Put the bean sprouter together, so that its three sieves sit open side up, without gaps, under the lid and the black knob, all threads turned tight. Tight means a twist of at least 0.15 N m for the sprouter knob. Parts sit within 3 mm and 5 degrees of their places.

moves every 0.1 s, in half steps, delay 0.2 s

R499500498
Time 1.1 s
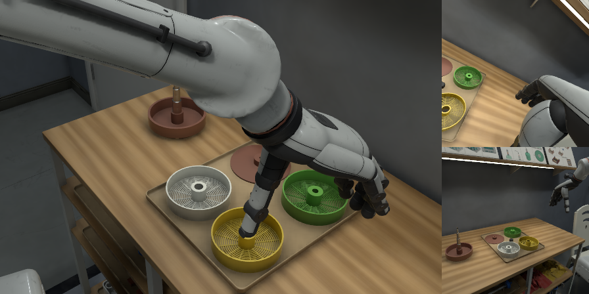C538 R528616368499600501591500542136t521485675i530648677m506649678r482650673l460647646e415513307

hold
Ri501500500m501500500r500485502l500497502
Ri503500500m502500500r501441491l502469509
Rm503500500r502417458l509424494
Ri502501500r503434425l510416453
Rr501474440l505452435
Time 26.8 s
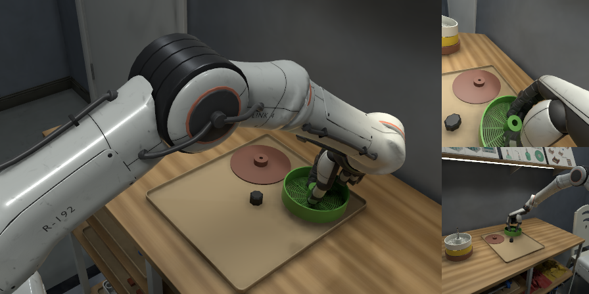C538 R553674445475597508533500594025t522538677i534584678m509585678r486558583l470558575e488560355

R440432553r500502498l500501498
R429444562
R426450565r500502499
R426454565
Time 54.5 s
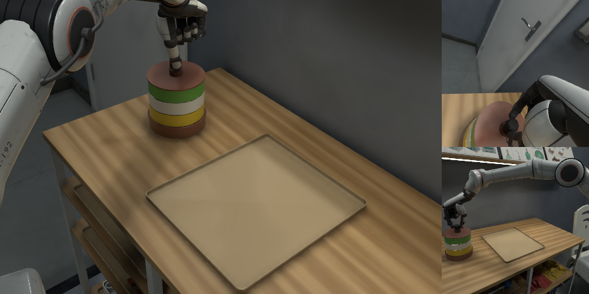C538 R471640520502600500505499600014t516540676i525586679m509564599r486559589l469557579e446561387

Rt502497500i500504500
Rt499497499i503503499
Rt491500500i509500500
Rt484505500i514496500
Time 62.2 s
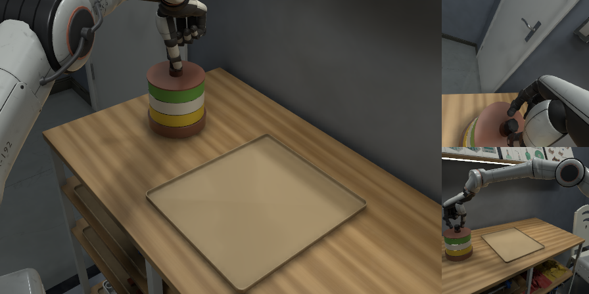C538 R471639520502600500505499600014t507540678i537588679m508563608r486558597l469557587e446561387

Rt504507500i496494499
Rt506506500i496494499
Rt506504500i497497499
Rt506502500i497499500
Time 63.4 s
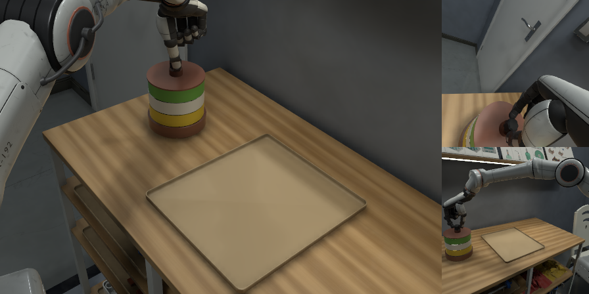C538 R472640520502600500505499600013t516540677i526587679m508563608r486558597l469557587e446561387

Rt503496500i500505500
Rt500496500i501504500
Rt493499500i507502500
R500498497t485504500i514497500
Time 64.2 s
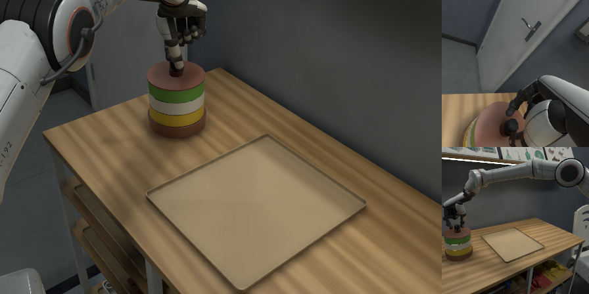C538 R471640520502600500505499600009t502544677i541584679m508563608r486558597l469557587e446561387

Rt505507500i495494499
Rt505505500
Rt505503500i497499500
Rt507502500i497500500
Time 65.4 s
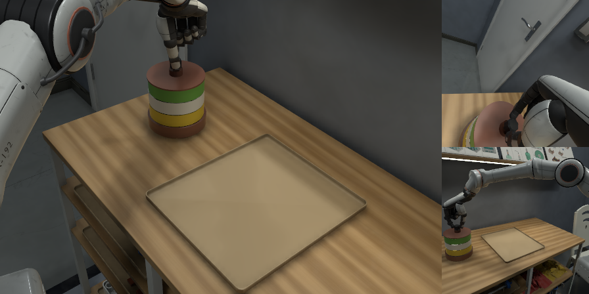C538 R472640520502600500505499600014t517540677i524587679m508563608r486558597l469557587e446562387

Rt502496500i500505500
Rt496498500i505503500
Rt488502500i512499500
Rt482507500i516494500
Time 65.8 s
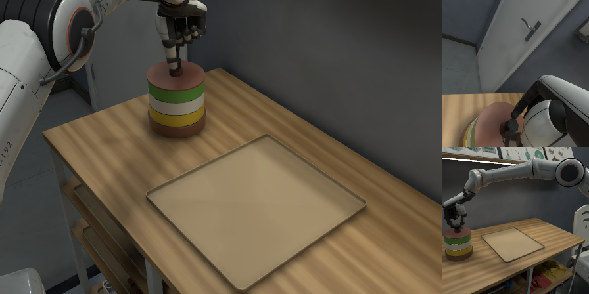C538 R471640520502600501505499600019t521537677i523591679m508563608r486558597l469557587e446561387

Rt484509500i514491500
Rt492509500i506492500
Rt500508500i499493499
Rt505507500i496494499
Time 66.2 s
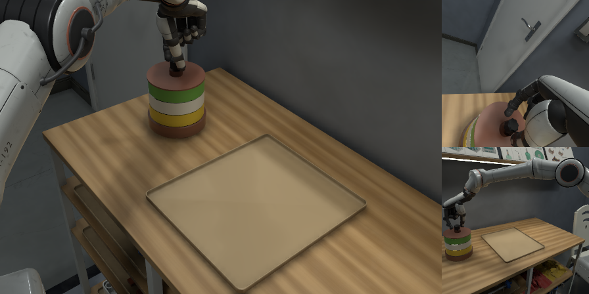C538 R471640520502600500505499600007t500545677i542582679m508563608r486558597l469557587e446561387

Rt506505500i496495499
Rt506503499i498498499
Rt506502499i497499499
Rt508501499i495500499
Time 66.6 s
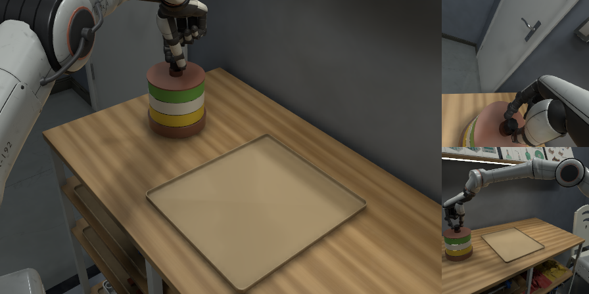C538 R472640520502600500505499600002t503548677i539578678m508563608r486558597l469557587e446561387

Rt510500500i494501499
Rt511501500i492501499
R497496497t512502499i492500499
Rt512503499i493498499
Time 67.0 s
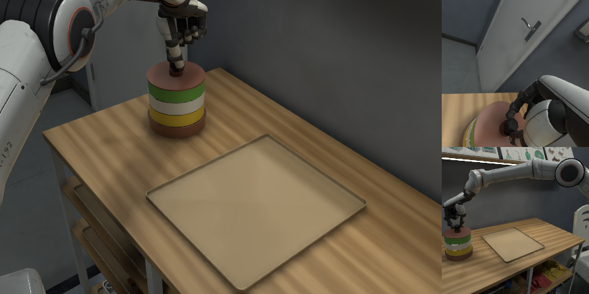C538 R472640520502600500505499600010t509543677i532584678m508563608r486558597l469557587e446562387

Rt510504499i494497499
Rt507500500i496501500
Rt504498500i498503500
Rt502496500i499505500
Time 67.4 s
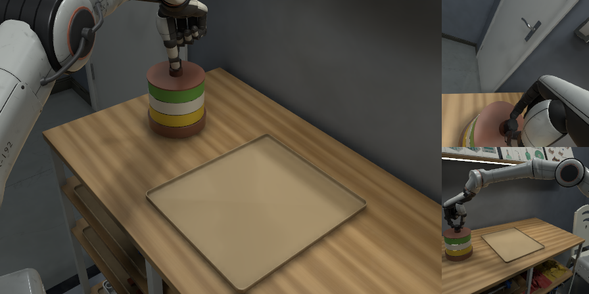C538 R472640520502600500505499600014t518540677i523587679m508563608r486558597l469557587e446561387

Rt498497500i502504500
Rt491500500i509501500
Rt484505500i515496500
Rt483509500i516492500
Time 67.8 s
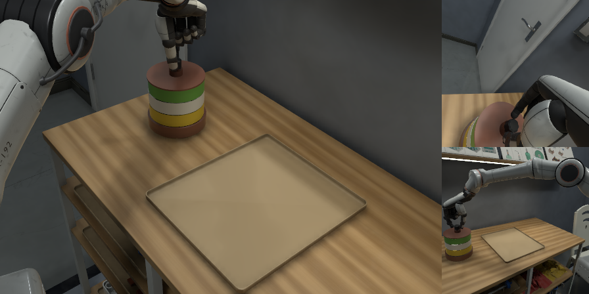C538 R471640520502600500505499600020t517536677i526591679m508563608r486558597l469557587e446561387

Rt489509500i510491500
Rt497508499i502492499
Rt504507500i497493499
Rt506506500i496494499
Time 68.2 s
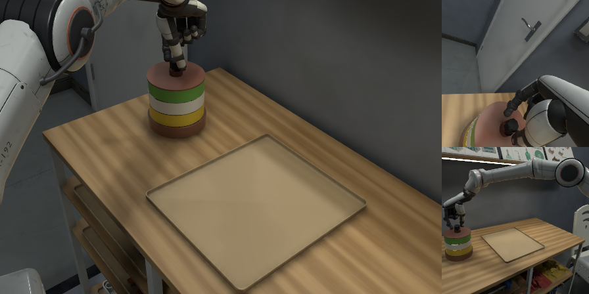C538 R471640520502600500505499600006t500545677i542582679m508563608r486558597l469557587e446561387

Rt506504500i497497499
Rt506503499i497499499
Rt507501499i496500499
Rt509501499i495501499
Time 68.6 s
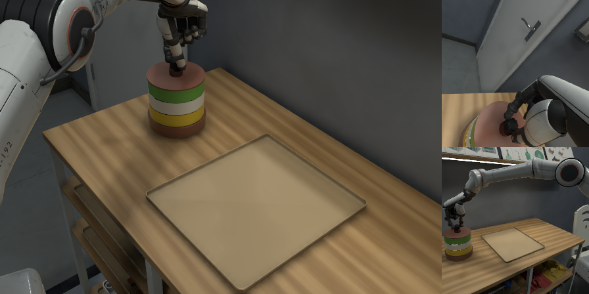C538 R472640520502600500505499600002t503547677i538579678m508563608r486558597l469557587e446561387

Rt510501500i493501499
Rt512501500i492501499
Rt512502499i492499499
Rt511503499i493498499
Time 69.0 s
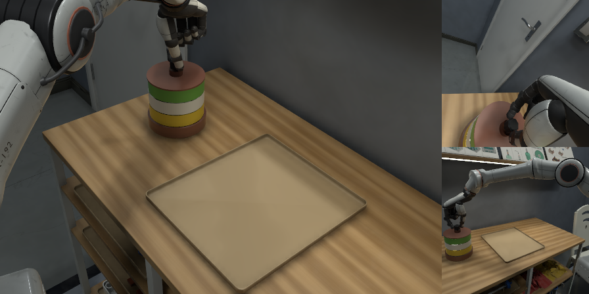C538 R471640520502600500505499600011t511542677i530585678m508563608r486558597l469557587e446561387

Rt509505499i495496499
Rt505499500i497502500
Rt503496500i499504500
Rt501496500i501504500
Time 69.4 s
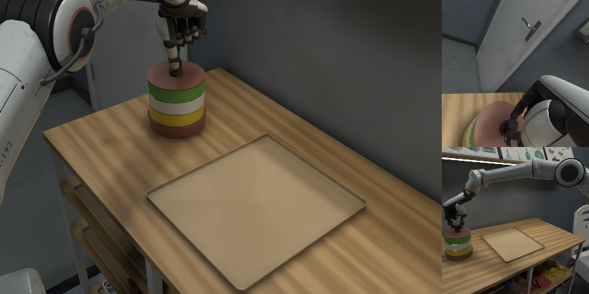C538 R472640520502600500505499600015t520539677i522588679m508563608r486558597l469557587e446561387

Rt494498500i506503500
Rt486503500i513499500
Rt482508500i516493500
Rt485510500i513491500
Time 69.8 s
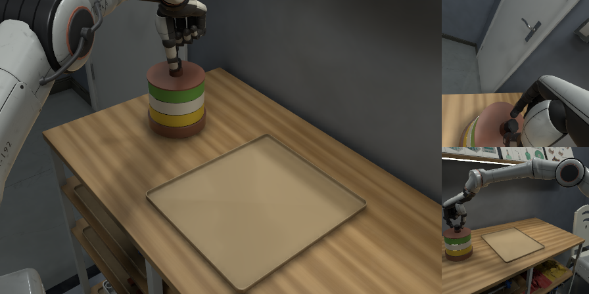C538 R471640520502600501505499600020t517536677i527591678m508563608r486558597l469557587e446561387

Rt494509499i505492499
Rt502508499i499493499
Rt506507499i496494499
Rt506504500
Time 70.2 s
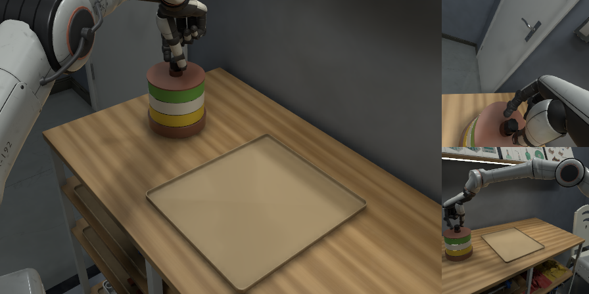C538 R471640520502600500505499600003t501548677i541580678m508563608r486558597l469557587e446561387

Rt506503500i497498499
Rt506502500i496500499
Rt508501500i495501499
Rt510500500i493501500
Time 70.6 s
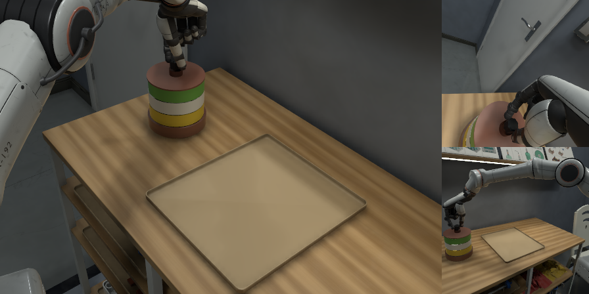C538 R472640520502600500505499600003t503547677i537579678m508563608r486558597l469557587e446561387

Rt512500499i493500499
Rt512501499i492500499
R497498497t512503499i493498499
Rt510504499i494497499
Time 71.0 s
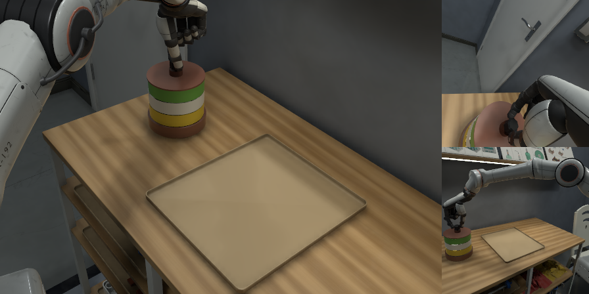C538 R472640520502600500505499600012t512541677i528585678m508563608r486558597l469557587e446561387

Rt506500500i496501500
Rt503497500i498503500
Rt502496500i500505500
Rt497497500i503504500
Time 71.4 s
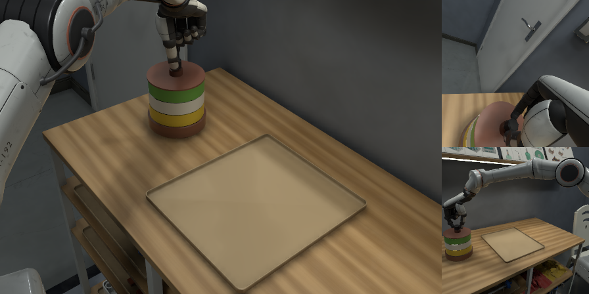C538 R471640520502600501505499600016t520539677i522588679m508563608r486558597l469557587e446561387

Rt489501500i510501500
Rt483506500i516495500
Rt484510500i516491500
Rt491509500i509491500
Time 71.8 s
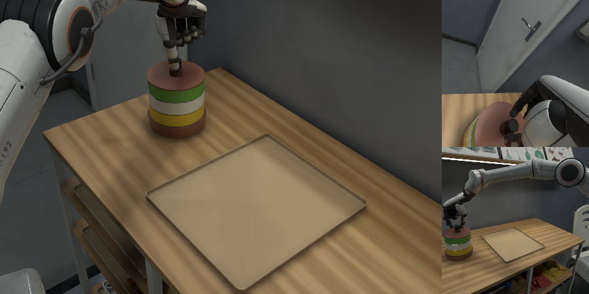C538 R471640520502600500505499600017t509538677i533590679m508563608r486558597l469557587e446561387

Rt499508499i501493499
Rt504507500i496493499
Rt505506500i495494499
Rt506504500i497497499
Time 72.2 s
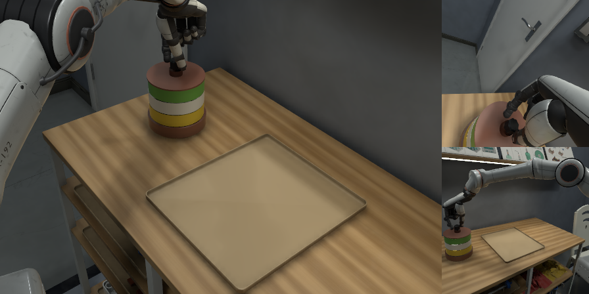C538 R471640520502600500505500600002t502548677i540579678m508563608r486558597l469557587e446561387

Rt506502499i497499499
Rt508501499i496501499
Rt509501499i494501499
Rt511501500i493501499
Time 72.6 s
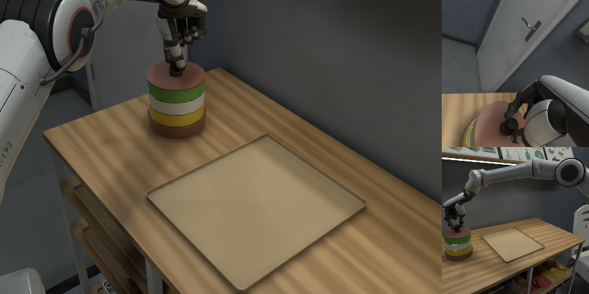C538 R471640520502600500505500600005t505546677i537580678m508563608r486558597l469557587e446561387

Rt511502499i492500499
Rt512503499i492499499
Rt511504499i494497499
Ri496497499
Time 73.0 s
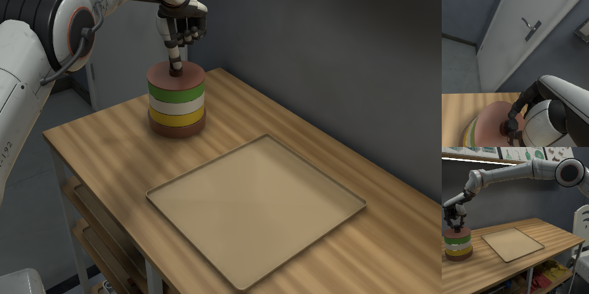C538 R471640520502600500505499600013t514541677i526586678m508563608r486558597l469557587e446561387

Rt504499500i497502500
Rt503496500i499505500
Rt500496500i501504500
R500498497t493499500i508502500
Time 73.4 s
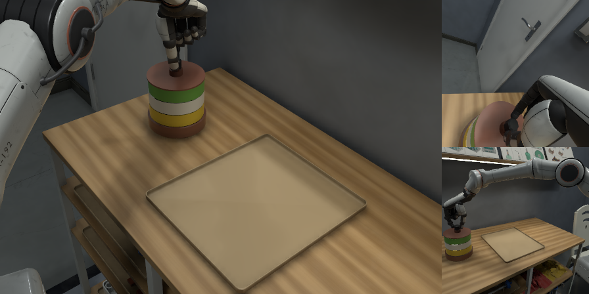C538 R471640520502600500505499600016t520539677i522588679m508563608r486558597l469557587e446561387

Rt485504500i514497500
Rt482508500i516493500
Rt487509500i511491500
Rt496508499i504492499
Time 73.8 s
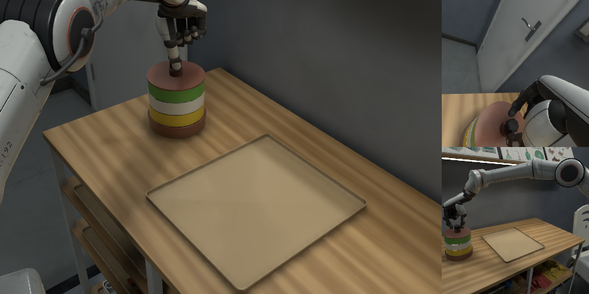C538 R471640520502600500505499600014t506540677i537587679m508563608r486558597l469557587e446562387

Rt503508500i498493499
Rt506507500i496494499
Rt505504500
Rt505503499i497499499
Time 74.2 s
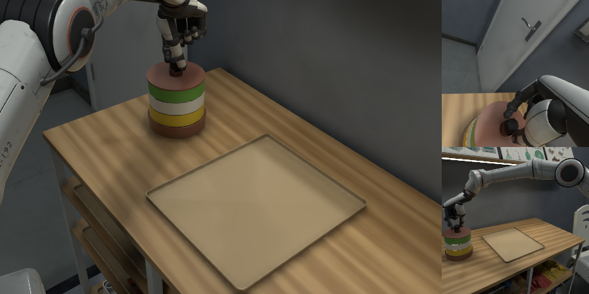C538 R472640520502600500505499600002t502548677i539578678m508563608r486558597l469557587e446561387

Rt507502499i496500499
Rt509501499i495501499
Rt510500499i493501499
Rt511501500i492500499
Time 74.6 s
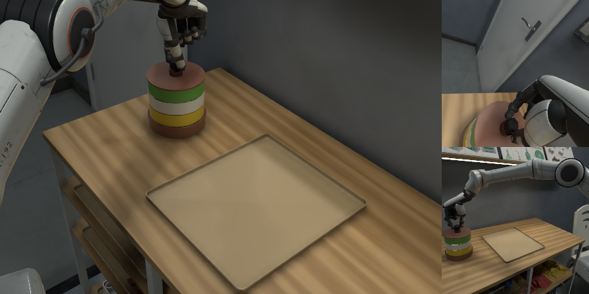C538 R472640520502600500505499600006t506545677i536581678m508563608r486558597l469557587e446562387

Rt512502500i492499499
Rt511503499i493498499
Rt510505499i495497499
Rt506500500i497501500
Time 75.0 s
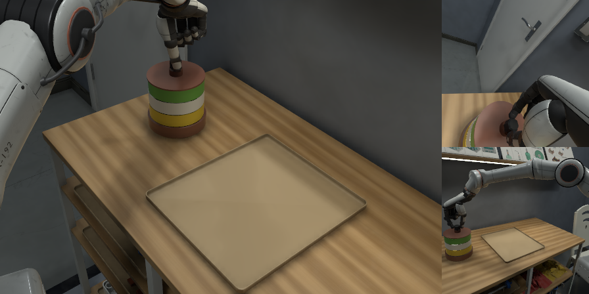C538 R472640520502600500505499600013t516540677i525586678m508563608r486558597l469557587e446562387

Rt504497500i499504500
Rt502496500i500505500
Rt495498500i504503500
Rt487502500i511499500
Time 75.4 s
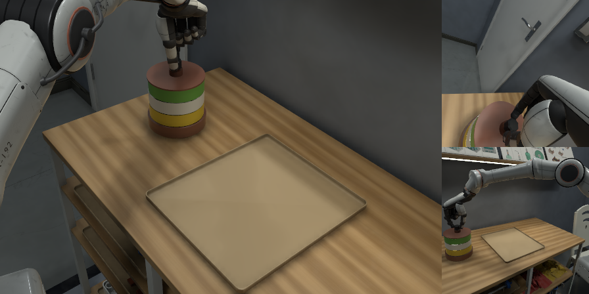C538 R471640520502600501505499600018t522537677i522590678m508563608r486558597l469557587e446561387

Rt482507500i516494500
Rt485509500i515491500
Rt492509499i507492499
Rt500508499i500493499
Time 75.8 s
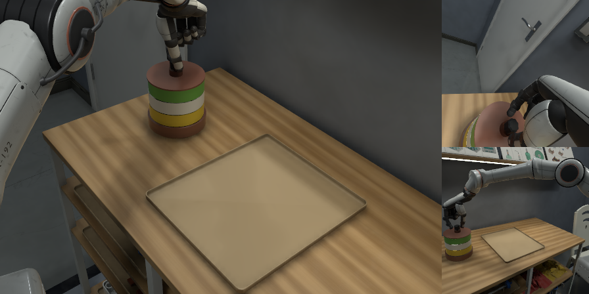C538 R471640520502600500505499600011t503542678i540585679m508563608r486558597l469557587e446562387

Rt505507499i496494499
Rt506505500i496495499
Rt506503500i497498499
Rt506502500i497499499
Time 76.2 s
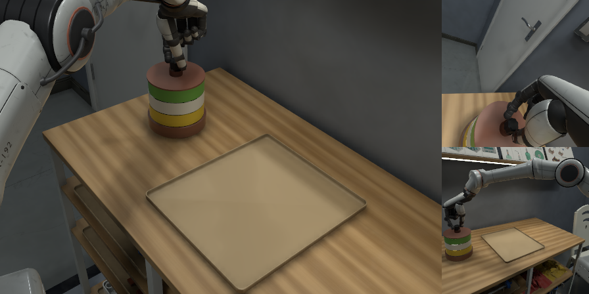C538 R472640520502600500505499600001t502548677i539578678m508563608r486558597l469557587e446562387

Rt508501500i496500500
Rt510500500i494501500
Rt511500499i492501499
Rt512501499i492500499
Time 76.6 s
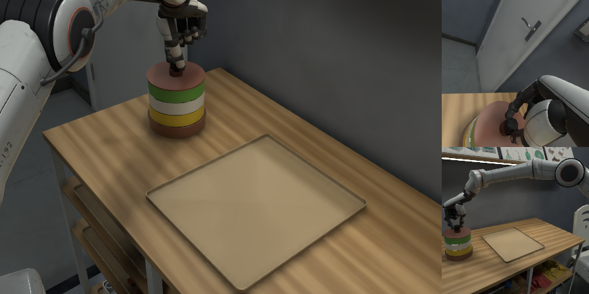C538 R472640520502600500505499600007t507545677i535582679m508563608r486558597l469557587e446562387

Rt511503499i492499499
Rt511504499i494497499
Rt507500500i496501500
Rt504498500i498503500
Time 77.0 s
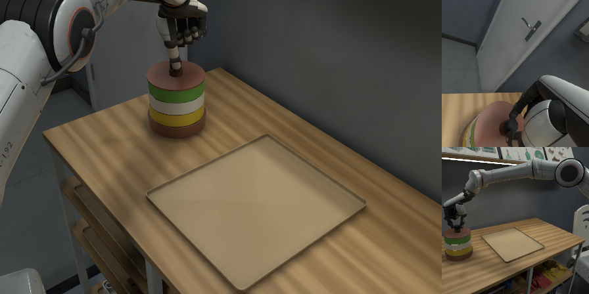C538 R472640520502600500505499600014t517540677i524587679m508563608r486558597l469557587e446562387

Rt502496500i499505500
Rt498497500i502504500
Rt491500500i509501500
Rt484505500i515496500
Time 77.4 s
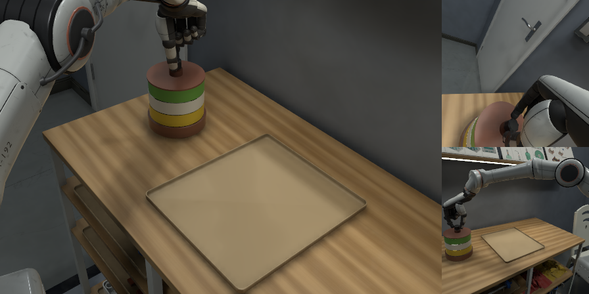C538 R471640520502600500505499600019t521536677i523591679m508563608r486558597l469557587e446561387

Rt483509500i516492500
Rt489509500i510491500
Rt497508500i502493499
Rt503507500i497493499
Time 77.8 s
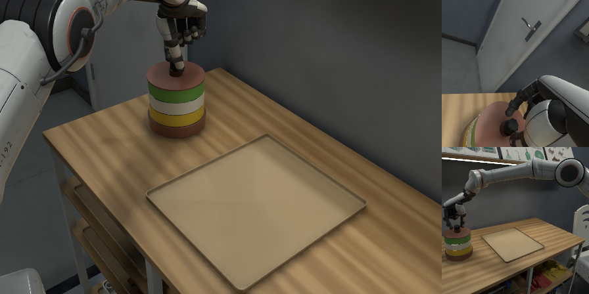C538 R471640520502600500505499600010t502542677i540585679m508563608r486558597l469557587e446562387

Rt505507499i495494498
Rt506504499i497497499
Ri497499499
Rt507501500i496500500
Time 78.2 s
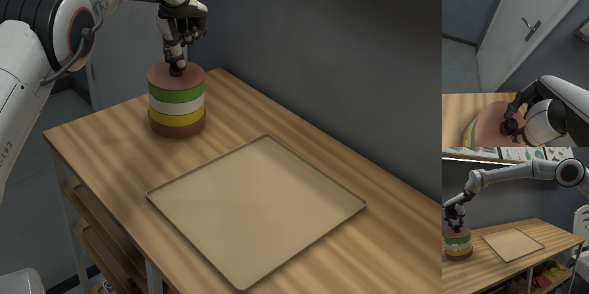C538 R471640520502600500505499600002t503548677i538578678m508563608r486558597l469557587e446561387

Rt509501500i495501499
Rt510500500i493501499
Rt511501499i492500499
Rt512502499i492499499
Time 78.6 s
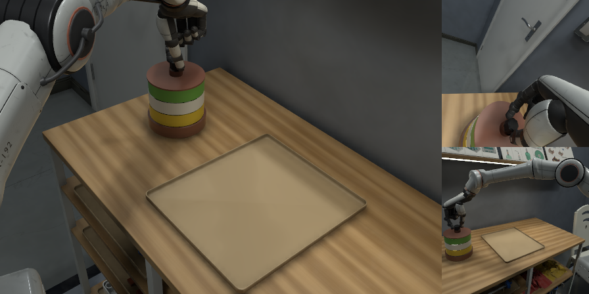C538 R472640520502600500505499600008t507544677i534582678m508563608r486558597l469557587e446562387

Rt511504499i493498499
R497496497t509505499
Rt505499500i498502500
Rt503496500i499505500
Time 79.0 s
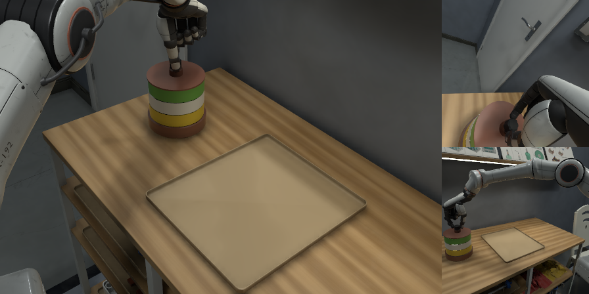C538 R472640520502600500505499600014t518540677i523587678m508563608r486558597l469557587e446562387

Rt501496500i500505500
Rt494498500i505503500
Rt486503500i513498500
Rt482508500i517493500
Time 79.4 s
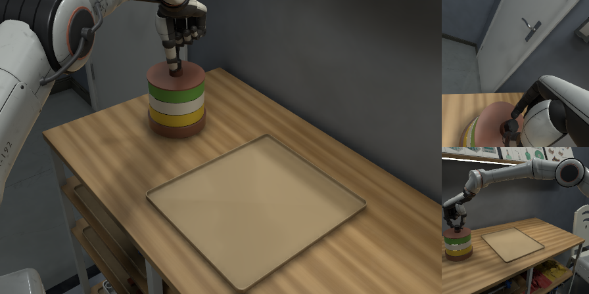C538 R471640520502600501505499600020t521536677i523591678m508563608r486558597l469557587e446561387

Rt486510500i514491500
Rt494509499i505492499
Rt501508499i498493499
Rt505506499i495493499
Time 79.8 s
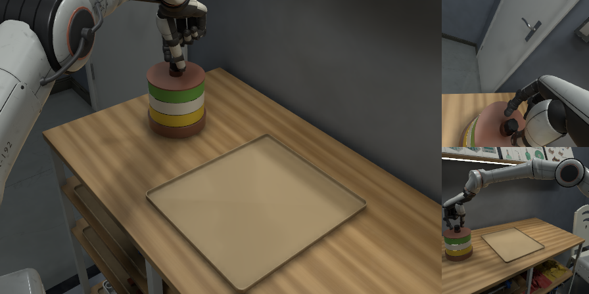C538 R471640520502600500505499600006t500546677i542582678m508563608r486558597l469557587e446562387

Rt506504500
Rt506503500i498498499
Rt507502500i497500499
Rt508501500i495501499
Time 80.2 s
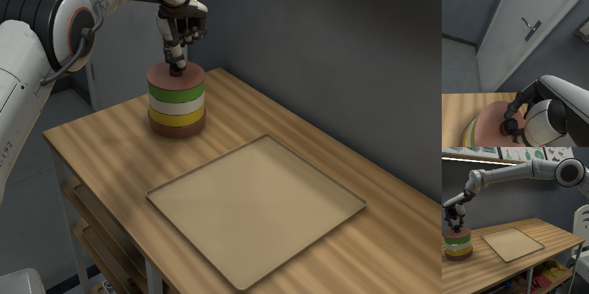C538 R472640520502600500505499600002t503548677i538578678m508563608r486558597l469557587e446561387

Rt510500499i493501499
Rt511500499i492501499
Rt512501499i492499499
Rt512503499i493498499
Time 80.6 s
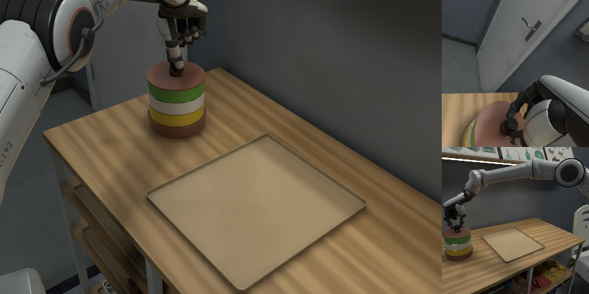C538 R472640520502600500505499600009t508543677i532584678m508563608r486558597l469557587e446562387

Rt510504499i494497499
R497496497t506500500i496501500
Rt504498500i499503500
Rt502496500i500505500
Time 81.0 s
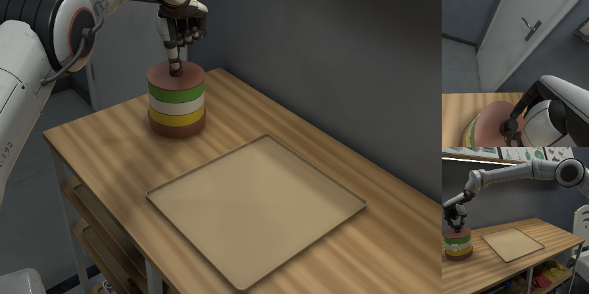C538 R472640520502600501505499600015t519539677i522587678m508563608r486558597l469557587e446562387

Rt497497500i503504500
Rt489500500i510501500
Rt483506500i516495500
Rt484510500i516491500
